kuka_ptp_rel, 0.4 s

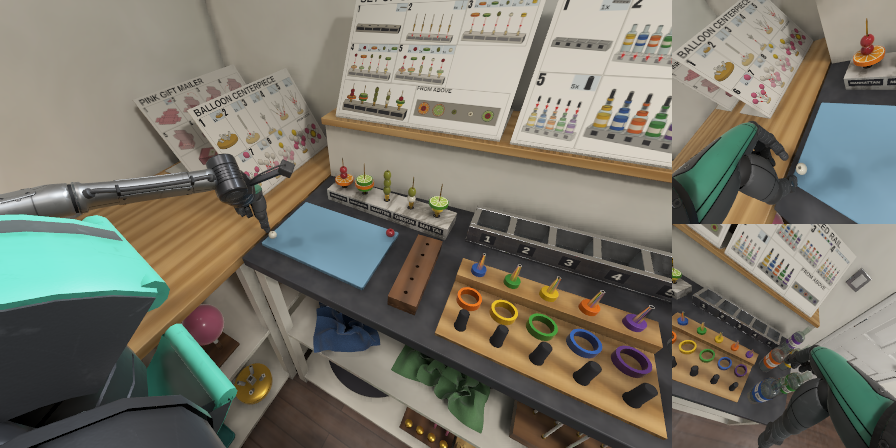R joints 71 56 -41 132 61 -103 58, 441 -176 281, 0 0 -100, 100 0 0, 96, tips 15 -12 123, 21 106 124, 4 106 125, -13 107 122, -28 104 102. L joints 95 105 -106 113 45 -59 85, 393 564 71, 6 -4 -100, -53 -85 0, 12, tips 15 -28 124, 15 -67 126, 7 -43 74, -10 -40 66, -21 -39 60. Torso joints 236. Base. Head 41 35. Camera 125 58 515, 53 53 -66, 65 -76 -9

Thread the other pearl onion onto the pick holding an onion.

R: PTP_REL {A1 -0.01, A2 0.05, A3 0.04, A4 0.07, A5 0.04, A6 -0.01, A7 0.03}
L: PTP_REL {A1 -2.23, A2 -4.01, A3 -2.98, A4 -3.82, A5 -2.79, A6 3.85, A7 4.61}
L: GRIP(12.0)
